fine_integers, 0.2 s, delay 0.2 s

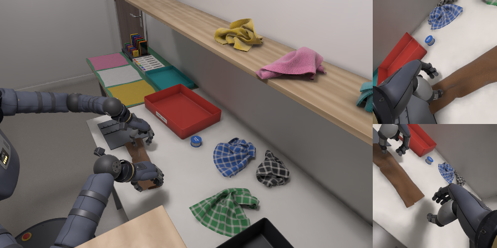R 534 -220 894, 8 1 -100, 95 31 8, 39, tips 15 20 124, 21 74 125, 4 74 125, -12 74 122, -28 77 110. L 583 27 862, -8 0 -100, -100 3 8, 40, tips 15 -20 125, 24 -74 126, 6 -74 125, -9 -40 66, -21 -39 59. Base. Camera 429 -760 1588, 33 71 -62, 91 -42 1
53371,-22001,89366,18059,24970,919,3897,1486,1983,12406,2068,7363,12498,376,7398,12547,-1249,7432,12183,-2753,7680,10960,58342,2651,86214,21484,-22039,-854,3957,1465,-1965,12468,2370,-7421,12564,623,-7422,12513,-943,-4018,6553,-2147,-3869,5910,0,0,0

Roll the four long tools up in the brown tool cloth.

55837,-17274,87789,19632,24492,-62,3910,1498,1961,12408,2149,7343,12496,381,7372,12538,-1246,7439,12179,-2747,7700,10959,58342,6332,86206,21462,-22247,-724,3936,1450,-1983,12468,2372,-7411,12565,626,-7415,12517,-946,-4032,6555,-2132,-3868,5914,-1,0,0
